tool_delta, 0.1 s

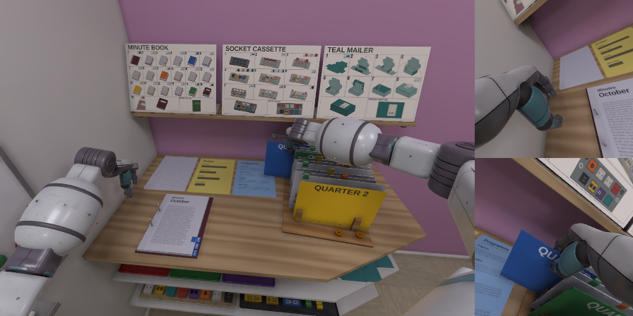R 252 545 880, 5 97 25, 20 -26 94, 0, tips 21 50 153, 33 68 154, 9 67 154. L -430 577 648, -1 100 6, 25 6 -97, 52, tips 21 -22 153, 30 -94 154, 6 -95 154. Base. Head -26 34. Camera 734, 0 56 83, 100 0 0

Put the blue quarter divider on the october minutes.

R505500498500500500501t503523491i498489496m499489495 L500500500500500500501t500500500i500500500m500500500 B500500500
